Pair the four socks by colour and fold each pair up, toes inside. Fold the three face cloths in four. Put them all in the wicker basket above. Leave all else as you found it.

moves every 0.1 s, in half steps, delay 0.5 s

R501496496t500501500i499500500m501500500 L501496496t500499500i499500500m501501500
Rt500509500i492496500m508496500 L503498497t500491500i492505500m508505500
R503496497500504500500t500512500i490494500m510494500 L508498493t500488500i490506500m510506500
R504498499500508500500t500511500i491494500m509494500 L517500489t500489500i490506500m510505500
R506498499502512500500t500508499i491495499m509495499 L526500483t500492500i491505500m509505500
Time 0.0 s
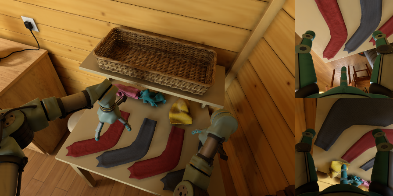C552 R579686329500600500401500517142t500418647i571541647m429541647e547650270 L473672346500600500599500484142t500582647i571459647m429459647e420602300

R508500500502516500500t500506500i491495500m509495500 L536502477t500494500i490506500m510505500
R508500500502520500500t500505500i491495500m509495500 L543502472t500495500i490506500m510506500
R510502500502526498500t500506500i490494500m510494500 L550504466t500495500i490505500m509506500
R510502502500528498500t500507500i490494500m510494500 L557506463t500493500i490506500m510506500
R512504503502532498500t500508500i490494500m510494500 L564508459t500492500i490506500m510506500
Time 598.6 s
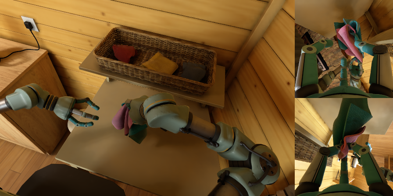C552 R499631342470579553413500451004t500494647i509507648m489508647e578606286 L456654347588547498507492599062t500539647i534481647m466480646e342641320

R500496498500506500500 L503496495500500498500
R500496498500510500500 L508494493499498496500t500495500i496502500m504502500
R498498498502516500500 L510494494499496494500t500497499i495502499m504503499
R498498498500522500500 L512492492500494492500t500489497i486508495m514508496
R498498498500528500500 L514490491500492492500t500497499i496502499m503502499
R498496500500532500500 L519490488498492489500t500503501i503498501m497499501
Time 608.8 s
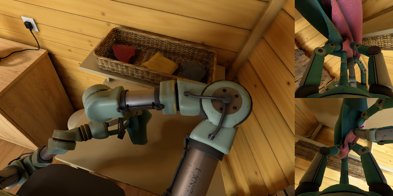C552 R499631344534579551416501554004t500494647i510506647m490508647e545567302 L491648342587511548451500587021t500527647i515491647m490494647e390688300

L475496482
L484496488
hold
hold
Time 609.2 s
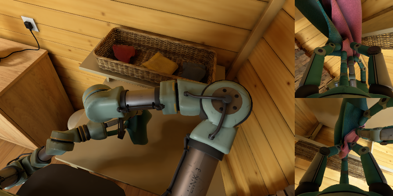C552 R499631344533579551416501554004t500494647i510506647m490508647e545567302 L489648341587511548451500587021t500527647i515491647m490494647e388688299

hold
hold
hold
hold
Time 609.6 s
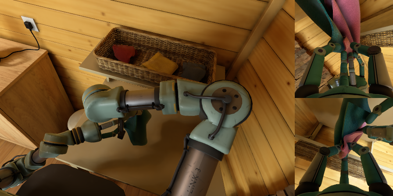C552 R498631344534579551416501554004t500494647i510506647m490508647e545567302 L485647339587511548451500587021t500527647i515491647m490494647e384688298

hold
hold
hold
hold
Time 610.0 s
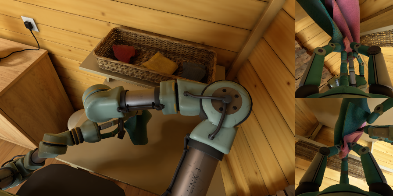C552 R499631344534579551416501554004t500494647i510506647m490508647e545567302 L485647339587511548451500587021t500527647i515491647m490494647e384688297

hold
hold
hold
hold
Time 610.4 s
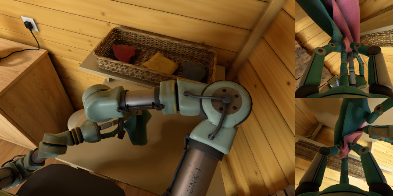C552 R499631344534579551416501554004t500494647i510506647m490508647e545567302 L485647338587511548451500587021t500527647i515491647m490494647e384688297

Lt500505500i495503500
hold
Lt500504500
Li498501499
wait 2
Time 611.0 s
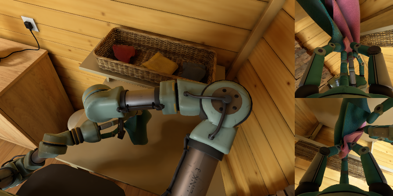C552 R499631344534579551416501554004t500494647i510506647m490508647e545567302 L485647338587511548451500587021t500527647i515491647m490494647e384688297

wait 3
L507502495
L513508495
L520514494e522512484
L523514497
L524510501
L523504509
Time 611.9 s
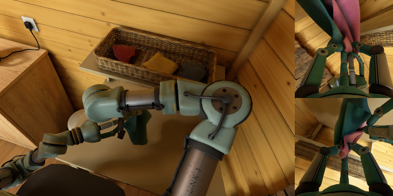C552 R499631344534579551416501554004t500494647i510506647m490508647e545567302 L485647338587511548451500587021t500532647i510494646m490494647e384688297

L519500514
L516496520
L512494519
L508490518
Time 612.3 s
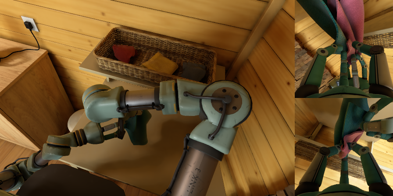C552 R499631344534579551416501554004t500494647i510506647m490508647e545567302 L488649338587511548451500587021t500532647i510494646m490494647e387690295

L505486515
L504486511
L503490507
hold
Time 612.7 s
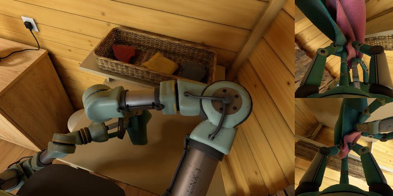C552 R499631344534579551416501554004t500494647i510506647m490508647e545567302 L491650341587511548451500587021t500532647i510494646m490494647e390690296

hold
hold
hold
hold
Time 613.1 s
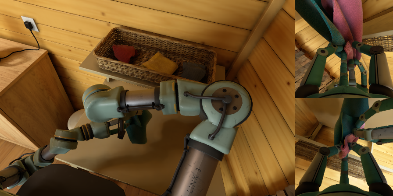C552 R499631344534579551416501554004t500494647i510506647m490508647e545567302 L492648344587511548451500587021t500532647i510494646m490494647e391688300

hold
hold
hold
hold
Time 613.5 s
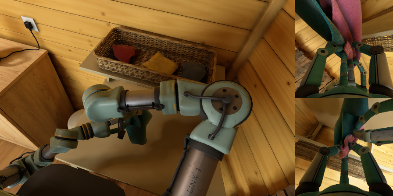C552 R499631344534579551416501554004t500494647i510506647m490508647e545567302 L492648344587511548451500587021t500532647i510494646m490494647e391688301

hold
hold
L500494498
L500492500
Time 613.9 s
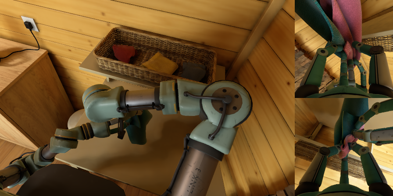C552 R499631344534579551416501554004t500494647i510506647m490508647e545567302 L492648344587511548451500587021t500532647i510494646m490494647e391688301

L500490500
L500490502
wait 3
Lt500495500i497502500m504503500
Li496502500m505503500
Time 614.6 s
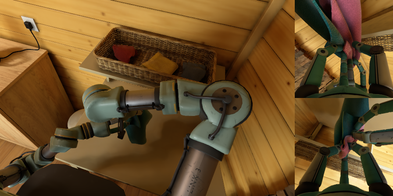C552 R499631344534579551416501554004t500494647i510506647m490508647e545567302 L492647344587511548451500587021t500532647i510494646m490494647e391688301

Lt500495500i496502500m505503500
Lt500495500i496502500m506503499
Lt500495500i495503500m506503499
Lt500495500i494503500m506503499
Lt500494500i493503499
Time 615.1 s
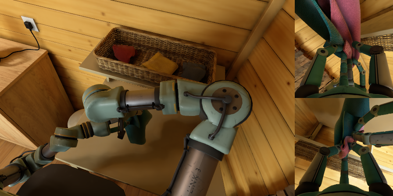C552 R499631344534579551416501554004t500494647i510506647m490508647e545567302 L492647345587511548451500587019t500531647i510495646m491494647e392688302

Lt500494500
Lt500494500
Lt500494499
Lt500493499
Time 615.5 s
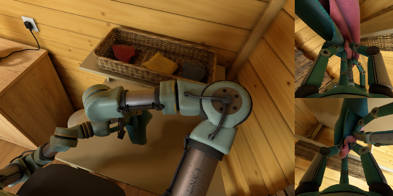C552 R499631344534579551416501554004t500494647i510506647m490508647e545567302 L492647345587511548451500587009t500524647i507497648m494497648e392688302

Lt500493499
Lt500492496i486507492m513507492
Lt500479488i470517477m529517477
Lt500468478i459523458m541523458
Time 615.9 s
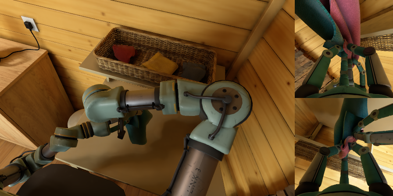C552 R499631344534579551416501554004t500494647i510506647m490508647e545567302 L492647345587511548451500587004t500517647i506498649m494498649e392688302

Lt500465474i457524450m543524450
hold
Lm543524451
Lt500466475
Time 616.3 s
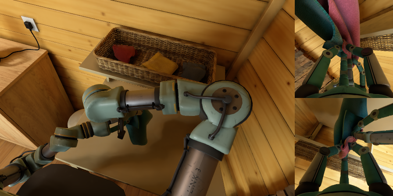C552 R499631344534579551416501554004t500494647i510506647m490508647e545567302 L492647345587511548451500587002t500515647i506497649m495497649e392688302

hold
hold
hold
Rt500532475i460476460m536476463
